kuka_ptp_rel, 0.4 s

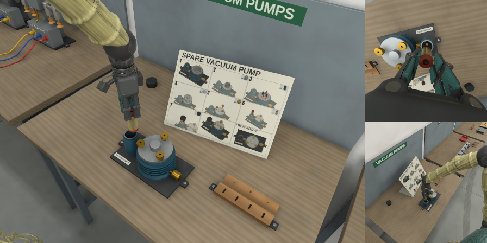R joints 153 7 4 117 -14 -38 41, 649 -231 1079, -1 -1 -100, 49 87 -1, 31. Torso joints 677. Base. Camera 236 -739 1653, 58 42 -70, 60 -80 2

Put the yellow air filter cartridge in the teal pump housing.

PTP_REL {A1 -1.80, A2 -0.86, A3 -0.07, A4 2.02, A5 0.08, A6 3.87, A7 0.57}
GRIP(27.9)
